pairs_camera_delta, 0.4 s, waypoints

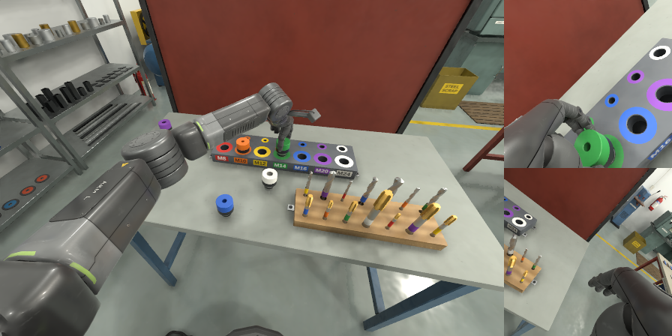R 568 52 195, 1 71 70, 24 -68 69, 96, tips 15 -12 123, 21 106 124, 4 106 125, -13 107 122, -28 104 102. L 108 -87 717, 0 72 69, -37 64 -67, 40, tips 14 -18 124, 24 -73 125, 6 -73 126, -10 -42 56, -22 -42 51. Base. Head 14 42. Camera 534, -1 -71 -70

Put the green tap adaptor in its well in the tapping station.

R: position x=+0 y=+0 z=+0 | L: position x=+0 y=+14 z=+13 rotation rx=+0.5 ry=-0.1 rz=+0.0 grip=-15 thumb thumb_x=+2 thumb_y=-30 thumb_z=-8 index index_x=-2 index_y=+15 index_z=-4 middle middle_x=+0 middle_y=+16 middle_z=-5 ring ring_x=+0 ring_y=+0 ring_z=+0 little little_x=+0 little_y=+0 little_z=+0 | base forward=+0 left=+0 turn_left=+0.0
